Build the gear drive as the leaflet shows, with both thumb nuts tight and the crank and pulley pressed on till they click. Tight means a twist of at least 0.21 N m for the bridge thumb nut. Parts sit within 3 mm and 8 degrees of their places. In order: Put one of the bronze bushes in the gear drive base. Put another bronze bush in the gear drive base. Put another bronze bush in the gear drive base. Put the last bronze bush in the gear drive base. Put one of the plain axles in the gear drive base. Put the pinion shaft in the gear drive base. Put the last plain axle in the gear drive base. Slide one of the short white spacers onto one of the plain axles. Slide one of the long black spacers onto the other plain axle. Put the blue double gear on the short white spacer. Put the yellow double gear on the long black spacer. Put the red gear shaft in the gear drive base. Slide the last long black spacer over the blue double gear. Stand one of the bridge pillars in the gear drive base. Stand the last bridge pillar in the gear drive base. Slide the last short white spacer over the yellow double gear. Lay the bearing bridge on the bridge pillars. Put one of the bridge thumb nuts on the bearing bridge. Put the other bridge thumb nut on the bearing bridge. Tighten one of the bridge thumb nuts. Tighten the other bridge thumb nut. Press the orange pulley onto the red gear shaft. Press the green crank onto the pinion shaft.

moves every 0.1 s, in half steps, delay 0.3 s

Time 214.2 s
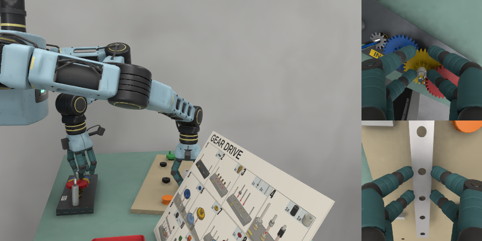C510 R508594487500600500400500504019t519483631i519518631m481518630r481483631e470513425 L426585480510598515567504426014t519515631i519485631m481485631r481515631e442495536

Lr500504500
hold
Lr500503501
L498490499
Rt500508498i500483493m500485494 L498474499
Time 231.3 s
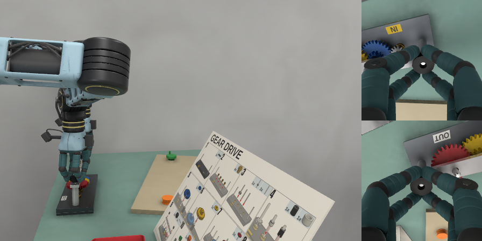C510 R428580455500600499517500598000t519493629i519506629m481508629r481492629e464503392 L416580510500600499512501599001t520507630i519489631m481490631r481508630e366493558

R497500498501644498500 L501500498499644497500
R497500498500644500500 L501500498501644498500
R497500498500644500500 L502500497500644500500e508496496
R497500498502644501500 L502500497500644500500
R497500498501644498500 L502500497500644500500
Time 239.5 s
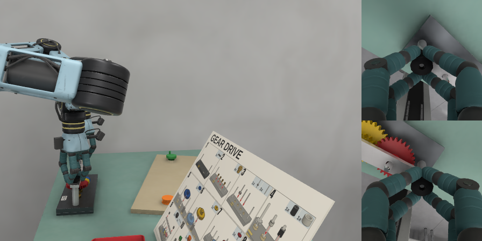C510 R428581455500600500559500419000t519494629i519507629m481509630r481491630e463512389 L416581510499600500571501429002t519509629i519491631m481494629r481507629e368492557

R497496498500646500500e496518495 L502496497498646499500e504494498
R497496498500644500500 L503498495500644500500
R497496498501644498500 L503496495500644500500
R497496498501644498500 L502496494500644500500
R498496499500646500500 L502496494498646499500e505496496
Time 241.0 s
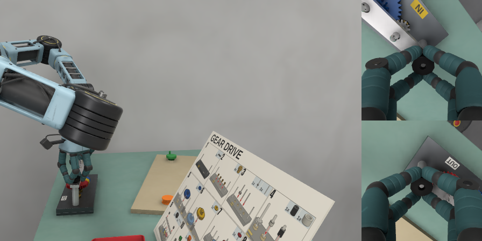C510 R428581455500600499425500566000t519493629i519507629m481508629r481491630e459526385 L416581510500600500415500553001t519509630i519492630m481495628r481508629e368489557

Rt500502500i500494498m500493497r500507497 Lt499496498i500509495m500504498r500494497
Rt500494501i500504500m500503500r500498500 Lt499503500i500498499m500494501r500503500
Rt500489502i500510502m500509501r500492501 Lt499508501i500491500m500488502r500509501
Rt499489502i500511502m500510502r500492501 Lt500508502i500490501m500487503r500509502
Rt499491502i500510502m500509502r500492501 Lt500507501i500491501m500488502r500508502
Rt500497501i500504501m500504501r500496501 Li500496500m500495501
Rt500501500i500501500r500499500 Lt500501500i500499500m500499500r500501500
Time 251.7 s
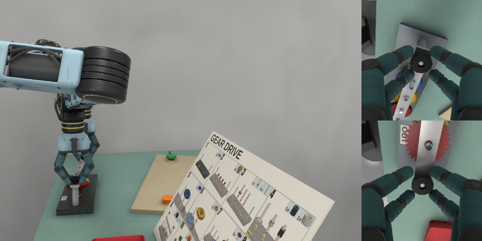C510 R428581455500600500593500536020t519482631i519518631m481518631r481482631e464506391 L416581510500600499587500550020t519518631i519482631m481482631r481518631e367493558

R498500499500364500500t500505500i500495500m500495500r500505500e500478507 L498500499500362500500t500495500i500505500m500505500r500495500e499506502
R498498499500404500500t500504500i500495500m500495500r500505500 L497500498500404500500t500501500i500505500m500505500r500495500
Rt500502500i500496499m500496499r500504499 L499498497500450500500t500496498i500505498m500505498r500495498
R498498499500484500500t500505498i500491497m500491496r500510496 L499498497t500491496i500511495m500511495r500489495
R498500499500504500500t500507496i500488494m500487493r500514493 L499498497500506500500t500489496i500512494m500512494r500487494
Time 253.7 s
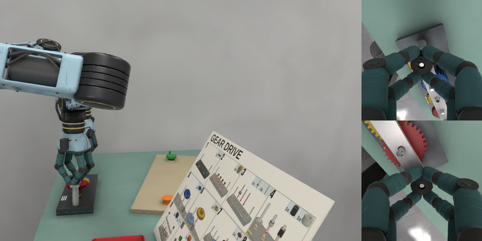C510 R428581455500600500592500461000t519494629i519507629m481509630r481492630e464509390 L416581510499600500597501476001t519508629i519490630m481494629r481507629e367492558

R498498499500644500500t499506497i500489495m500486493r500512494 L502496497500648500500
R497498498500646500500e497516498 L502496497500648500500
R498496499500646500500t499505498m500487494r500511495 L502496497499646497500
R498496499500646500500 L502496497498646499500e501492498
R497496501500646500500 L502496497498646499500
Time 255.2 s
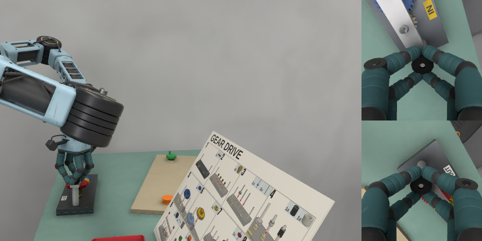C510 R428581455500600500413500549000t519493630i519507630m481509631r481491630e460525386 L416581510500600500406500535000t519508630i519492630m481495629r481507629e368489557

Ri500500499r500503499
R499498497501500498500t499500500i500501500m500497499r500502499 Li500512495m500508496r500489495
Rt499498500i500503500m500500499r500500499 Lt499497498i500507496m500503498r500494497
Rt499493501i500507501m500505500r500495500 Lt499504500i500498499m500494501r500503500
Rt500491501i500509501m500508500r500492500 Lt499509501i500491501m500488502r500509501
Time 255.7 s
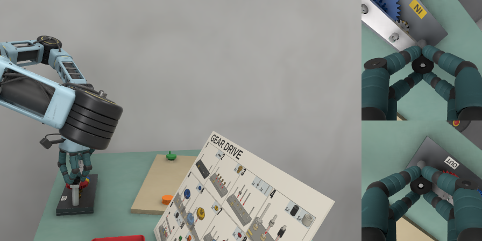C510 R428581455500600500426500567000t519492630i519507630m481509631r481490631e459526386 L416581510500600500417500555000t519508630i519492630m481495629r481508629e368489557

Rt500492501i500509501m500508500 Lt499509501i500491501m500487502r500510501
Rm500505500r500495500 Lt500508501i500492501m500489502r500509501
Rm500502500 L498498499t500503501i500496501m500496501r500506501
Ri500501500r500499500 Lt500500501i500499500r500501500
Lt500499500r500499500
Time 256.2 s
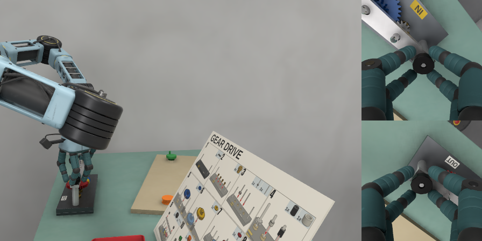C510 R428581455500600500426500567018t519483631i519517631m481517631r481483631e459526385 L416581510500600500416500555017t518517631i519484631m481484631r481516630e369489557

hold
R498498499500492500500 L498498499500492500500
R498498499500452500500 L498500499500452500500
R498498499500406500500 L498500499500406500500e500500500
R498500499500372500500 L498500499500372500500
R498500499500358500500 L498500499501358498500
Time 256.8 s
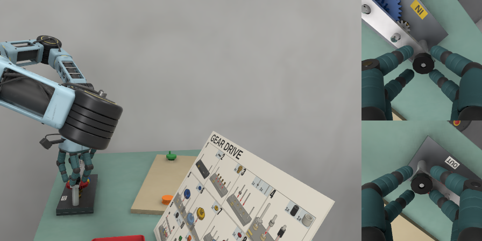C510 R428581455500600500424500565021t519482631i519519631m481518631r481482631e459526386 L416581510500600500415500553020t519518631i519482631m481482631r481518631e368489557

R498500499500356500500e510470507 L498498499501354498500e499502502
R498498499500354500500 L498498499500354500500
R498498499500354500500 L498498499500354500500
R498498499500354500500 L498500499500356500500e499502502
R498498499500356500500 L498500499500356500500
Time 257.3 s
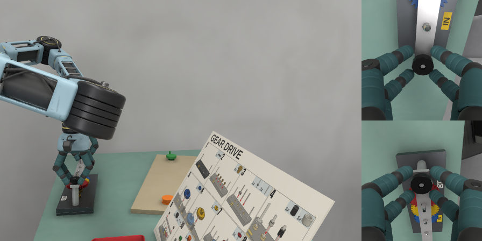C510 R428581455500600500401500486021t519482631i519519631m481518631r481482631e461522386 L417581510500600500404500471020t519518631i519482631m481482631r481518631e368490557

R498500499500356500500 L498500499500356500500
R498500499500356500500 L498498499500354500500
R498500499500354500500e506474506 L498498499501354498500e500502500
R498498499500354500500 L498498499501354498500
R498498499500354500500 L497500498500356500500
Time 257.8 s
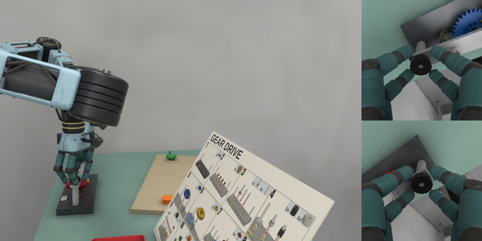C510 R428581455500600500476500403021t519482631i519519631m481518631r481482631e462516388 L417581510500600500492499400020t519518631i519482631m481482631r481518631e368490557

R499498497500356500500 L497500498500354500500e499504502
R498498499502356501500 L498500499500354500500
R498498499502354501500 L498498499500354500500
R498500499500354500500e503476507 L498498499500356500500e500502500
R498500499500354500500 L498498499500356500500
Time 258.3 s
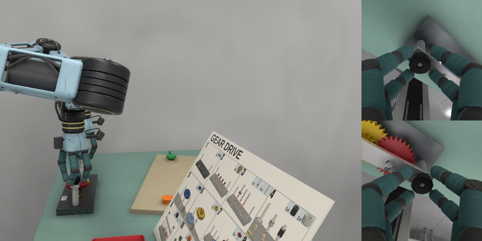C510 R428581455500600499568500426021t519482631i519519631m481518631r481482631e463511389 L416581510500600500578500438020t519518631i519482631m481482631r481518631e367491558

R498500499500356500500 L498500499500356500500
R498498499500356500500 L498500499499354502500e504504498
R499498497500356500500 L498500499499354502500
R499498497500354500500 L498498499500354500500
R498500499500354500500t500506500i500495500m500495500r500504500 L498498499500354500500t500495500i500504500m500505500r500496500
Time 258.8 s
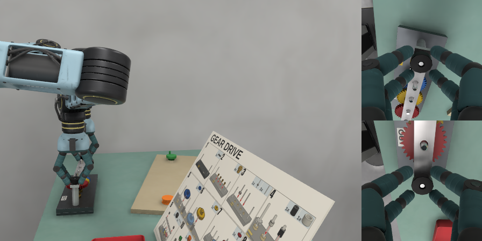C510 R428581455500600500597500526021t519482631i519519631m481518631r481482631e464507391 L416581510501600500592499540020t519518631i519482631m481482631r481518631e367492558

R498500499500354500500 L498498499500354500500e499506502
R498500499500364500500t500506500i500495500m500495500r500504500 L498500499500362500500t500495500i500504500m500506500r500496500
R500498500500404500500t500504500i500495500m500495500r500504500 L499500497500404500500t500499500i500504500m500505500r500496500
R498498499500450500500i500496500r500504500 L499500497500450500500i500504500r500496500
Rt500502499i500498499m500498499r500501499 Lt500497499i500501500m500502499r500499500
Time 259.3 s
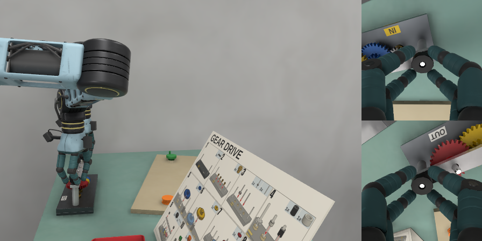C510 R428581455500600500522500598013t519486631i519515631m481515631r481484631e464503392 L416581510500600500506500600015t519515631i519484631m481485631r481516631e366494558

R498500499500504500500t500506497i500493496m500493496r500507497 L498498499500506500500t500493498i500506498m500507497r500494498
R498500499500548500500t500508496i500489495m500488495r500511495 L498498499500548500500t500492497i500507497m500508496r500493497
R498498499500596500500t500506497i500491496m500491496r500509496e500506500 L499498497500596500500t500494497i500506497m500505497r500494497e504494498
R499498497500630500500t499505498i500492497m500490496r500509496 L499498497500630500500t500494498i500507497m500504498r500495498
R498498496500642500500t499506498i500491496m500490495r500510496 L499498497500642500500t500494498i500508497m500506498r500494498
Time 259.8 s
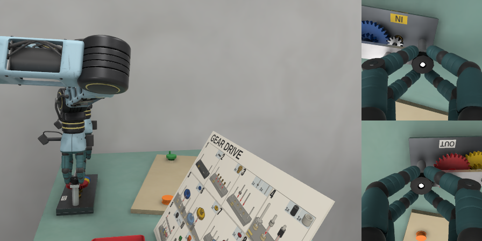C510 R428581455500600500482500598002t519492630i519509630m481510630r481488630e464502392 L416581510500600500467500594008t519513631i519489630m481492630r481511630e366494558

R498498496500644500500t499507497i500489495m500488494r500512495 L499498497500644500500t499493498i500509496m500507497r500493497e504492498
R497498498500646500500r500512495 L499498497500646500500t499493497i500511495m500508496r500492496
R498498499500646500500 L499496497501646498500t499492496i500512494m500509495r500491495
R498498499500646500500 L501496498501646498500e505492496
R498496499500644500500 L501496498501644498500t499493497
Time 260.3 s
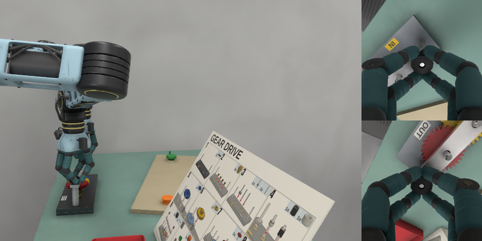C510 R428581455500600500562500579000t519494629i519508629m481509630r481491629e464504391 L416581510500600500549500587004t519510630i519489630m481494629r481508629e367493558

R497496498501644498500e499514494 L501496498500644500500
R497498498501646498500 L501496498500646500500
R497498498501646498500 L501496498500646500500e504492498
R497496498500646500500 L501496498499646497500t499493497i500513494m500511495r500491496
R497496498500644500500 L501496498499646497500
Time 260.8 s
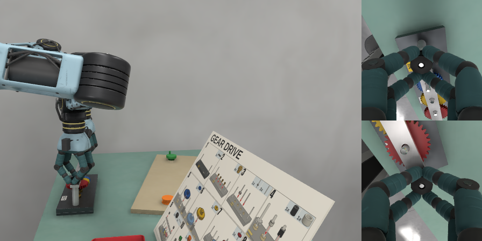C510 R428581455500600500596500471000t519494629i519508629m481508630r481491629e464509390 L416581510500600500599500487002t519508629i519490630m481494629r481507628e367492558

R497498498500644500500 L501496498498646499500e501494498
R497498498500646500500 L501496498500646500500
R497496498500646500500e496518495 L501496498501646498500
R497496498500646500500 L502496497501646498500
R497496498500644500500 L504496498498644499500
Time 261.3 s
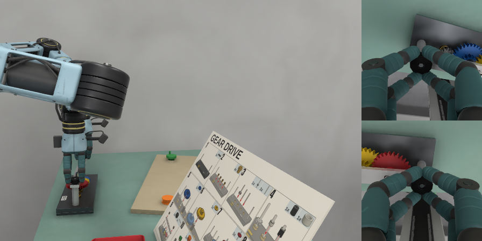C510 R428581455500600500519500402000t519494629i519508629m481508630r481492629e463513388 L416581510500600500534500406001t519507629i519490629m481494629r481507628e367491557

R498496499500644500500 L504496498500644500500e504494498
R497496501500646500500 L502494497498646499500
R497496501500646500500 L503494495501646498500
R498496499500646500500e494520498 L503496495498646499500e504494498
R498496499501646498500 L502496494500646500500t499494498i500513495r500488495
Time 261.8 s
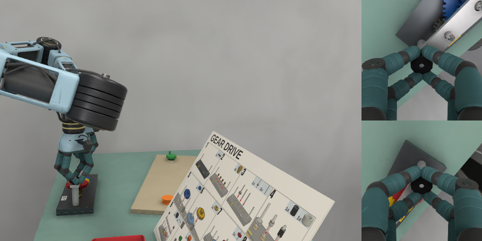C510 R428581455500600500422500437000t519492630i519506629m481509630r481493629e462518387 L416581510500600500433500426000t519507629i519491629m481496628r481508629e368490557

R498496499501648498500i500494497m500488495r500506497 L499494494500646500500
R498496499501640498500m500489495 L499494494500638500500
R498496499500600500500t500507497r500505497 L499496494500598500500t498499500i500509497m500500502r500489496
R498496499500554500500i500495498m500489496r500504498 L499496494500554500500t498504502i500507498m500496503r500491497
Ri500496498m500490496 Li500506498m500494504r500492497
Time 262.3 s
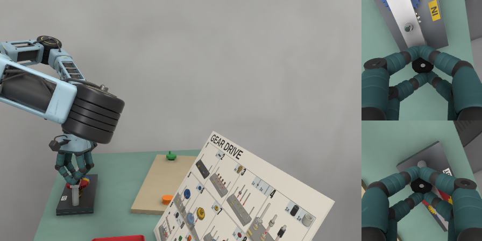C510 R428581455500600500408500539000t519492630i519503628m481509630r481496628e460523386 L416581510500600500403500524000t520501627i519492629m481504625r481510630e368489557

Rt499506498r500503498 Lt498506503i500506498m500493504r500492497
Ri500497498m500491496r500502498 Lt498507504i500504499m500491505r500492498
Rt499505498i500498499m500492497r500501499 Li500504499r500492498
Ri500499499m500493497r500500499 Lt498508504i500504499m500490506r500492498
R498496499t500504499i500500499m500494498r500499500 Lt498510504i500504498m500487506r500493498
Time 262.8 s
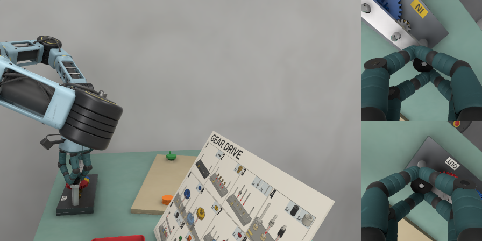C510 R428581455500600500424500565000t519491630i519503628m481509630r481496628e459526386 L417580510500600500416500555000t520499627i519489632m481505625r481514632e368489557

Ri500501500 Li500504498
R498494499m500495498 Lr500494498
Rt499503499i500502501r500498501 Lm500487506
Rt499502499i500503501m500496499r500496501
Ri500504501m500497499 Li500503499
Rt500501500i500505502m500498500r500495502 Lt498510504m500486506
Rr500494502 Lt499511504r500495498
Rm500498500 Lt499514504i500499499m500482506r500499498
Lt499517504i500496499m500479506r500502498
Ri500506502 Lt499517505i500494500m500480506r500504499
Rt499501500 Lt499514503i500495499m500483504
Rm500499500 Li500497500m500491502r500503500
Lt499501500m500497500r500501500
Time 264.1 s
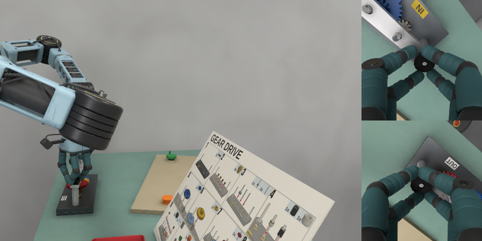C510 R428581455500600500424500565000t519490631i519503629m481510631r481496629e459526386 L417580510500600500416500555009t520511629i519486631m481492629r481515631e368489557

Lm500501500
hold
Lt500499500m500501500
L498498499500474500500e500494500
L498500499500430500500
L498500499500390500500t500495500i500506500m500505500r500494500
L498500499500368500500e499500502
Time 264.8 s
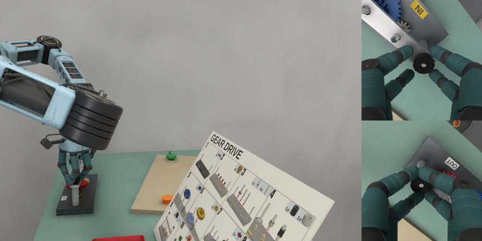C510 R428581455500600500424500565000t519490631i519503629m481510631r481496629e459526386 L416581510500600500416500555020t518519631i519482631m481482631r481518631e368489557

L497498501500386500500t500495500i500506500m500505500r500494500
L498498499500430500500t500499500i500501500m500501500r500498500
Lt500497499i500505498m500505498r500494498
Lt500494497i500510495m500510495r500489495
L498498496501524498500t500491496i500515493m500515493r500485492
